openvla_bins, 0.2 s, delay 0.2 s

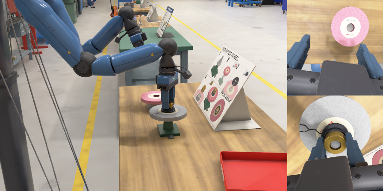R 97 32 1360, 4 95 32, 48 -30 83, 40. L 8 -180 1650, 40 89 23, -6 27 -96, 94. Base. Camera 597, -3 -94 -33

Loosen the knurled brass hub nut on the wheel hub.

128 128 128 128 126 127 150 128 128 128 128 128 128 255 128 128 128
